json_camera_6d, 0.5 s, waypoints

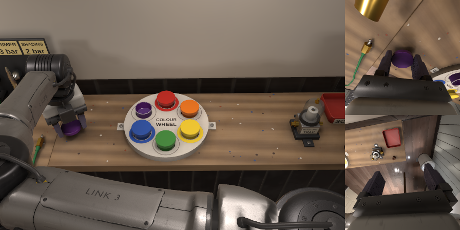R 500 -195 601, 1 66 75, 100 -4 2, 94. L -255 24 792, 1 67 74, 87 -38 33, 48. Base. Camera 637, -1 -66 -75
{"right": {"position": [0.500, -0.195, 0.601], "rotation": [-0.041, -0.746, 0.664, 0.999, -0.040, 0.017], "gripper": 0.094}, "left": {"position": [-0.255, 0.024, 0.792], "rotation": [-0.500, -0.641, 0.582, 0.866, -0.377, 0.328], "gripper": 0.048}, "base": [0.000, 0.000, 0.000]}

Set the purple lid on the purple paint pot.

{"right": {"position": [0.500, -0.195, 0.601], "rotation": [-0.041, -0.746, 0.664, 0.999, -0.040, 0.017], "gripper": 0.094}, "left": {"position": [-0.180, -0.017, 0.774], "rotation": [-0.500, -0.682, 0.533, 0.866, -0.380, 0.326], "gripper": 0.046}, "base": [0.000, 0.000, 0.000]}
